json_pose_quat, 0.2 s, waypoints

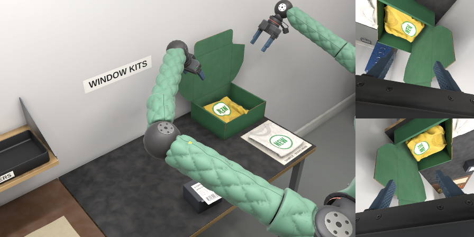R 965 -457 338, 15 58 -80, -97 23 -1, 84. L 959 -28 336, 16 -58 -80, 97 25 2, 84. Base. Camera -202 983 1223, 63 -50 -59, -63 -78 -2
{"right": {"position": [0.965, -0.457, 0.338], "rotation": [0.253, -0.589, 0.743, 0.192], "gripper": 0.084}, "left": {"position": [0.959, -0.028, 0.336], "rotation": [0.256, 0.583, 0.748, -0.189], "gripper": 0.084}, "base": [0.000, 0.000, 0.000]}

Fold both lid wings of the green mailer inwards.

{"right": {"position": [0.989, -0.480, 0.333], "rotation": [0.298, -0.554, 0.745, 0.222]}, "left": {"position": [0.983, -0.003, 0.332], "rotation": [0.304, 0.547, 0.749, -0.217]}}
